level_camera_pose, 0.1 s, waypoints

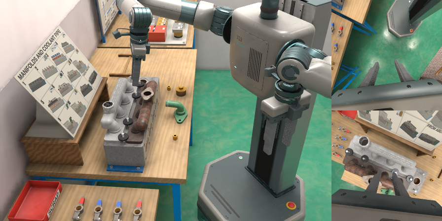R -156 728 1182, -17 98 -4, -16 1 99, 40. L 286 681 726, 0 100 0, 88 0 47, 58. Base. Camera 970, -3 60 80, 100 4 0
R461682546483598496484501599040 L571670431500600500588500547058 B500500500

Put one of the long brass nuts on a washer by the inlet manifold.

R458692581471595491468500595040 L571670432500600500588500547058
